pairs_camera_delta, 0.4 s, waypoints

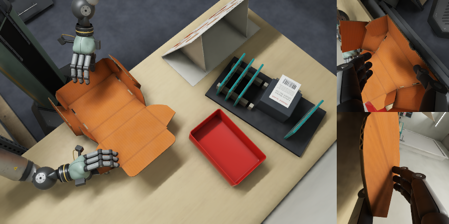R -184 168 941, 97 -23 9, -9 -66 -75, 0, tips 0 -10 145, 23 6 146, 0 6 146, -23 6 146. L -304 -145 1038, -9 86 51, 12 -49 86, 95, tips 0 57 145, 23 -56 147, 0 -56 147, -23 -56 147. Base. Camera 1838, -1 -35 -94

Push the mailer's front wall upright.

R: position x=+0 y=+0 z=+0 rotation rx=-0.1 ry=-0.1 rz=+0.1 thumb thumb_x=+0 thumb_y=+17 thumb_z=-9 index index_x=+0 index_y=-9 index_z=-4 middle middle_x=+0 middle_y=-8 middle_z=-3 ring ring_x=+0 ring_y=-8 ring_z=-3 | L: position x=-35 y=-7 z=-19 rotation rx=-0.6 ry=-0.1 rz=-4.8 grip=+10 thumb thumb_x=+0 thumb_y=+4 thumb_z=+0 index index_x=+0 index_y=-4 index_z=+0 middle middle_x=+0 middle_y=-4 middle_z=+0 ring ring_x=+0 ring_y=-4 ring_z=+0 | base forward=+0 left=+0 turn_left=+0.0
